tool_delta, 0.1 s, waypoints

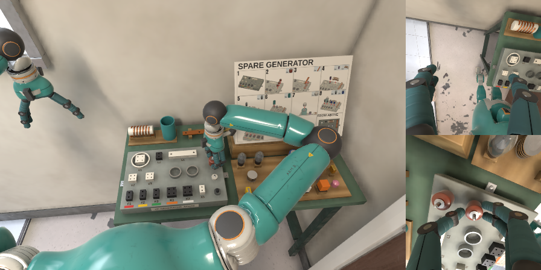R 30 729 523, 0 100 0, 49 0 -87, 30, tips 0 -24 145, 12 23 146, -12 23 146. L -451 511 521, 0 100 0, 98 0 18, 126, tips 0 75 145, 12 -74 147, -12 -74 147. Base. Camera 1621, -1 75 66, 100 1 0

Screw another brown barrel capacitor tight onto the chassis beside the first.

R499501500499500421501t500500500i500500500m500500500 L501501500 B500500500
